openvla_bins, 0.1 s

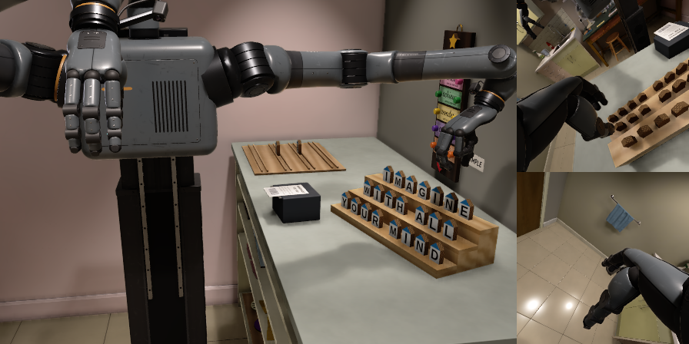R -197 -54 697, 1 95 30, 14 30 -94, 96, tips 17 -13 122, 29 106 123, 6 107 125, -18 107 121. L 454 -24 1200, 2 95 31, 93 -13 35, 39, tips 17 -19 124, 26 -75 125, 6 -75 125, -13 -40 67. Base. Camera 1400, -1 -95 -30

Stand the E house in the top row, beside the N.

128 128 128 128 128 128 255 128 128 128 128 128 128 128 128 128 128 128 128 126 126 127 128 128 128 106 128 128 128 128 128 128 128 128 128 128 128 128 128 128 128
